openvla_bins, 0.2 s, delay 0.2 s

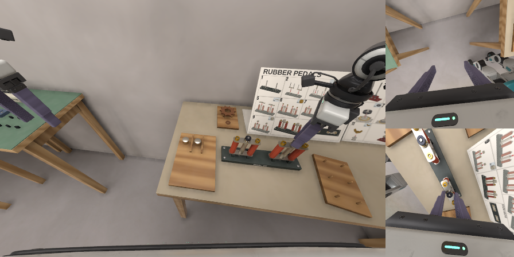R 359 42 439, 0 66 75, 67 -56 50, 28. L -459 -28 386, 0 66 75, 98 15 -13, 92. Base. Head -1 48. Camera 498, 0 -67 -75

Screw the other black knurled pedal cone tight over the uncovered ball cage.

128 128 128 128 77 71 66 128 128 128 128 128 128 183 128 128 128 128 128
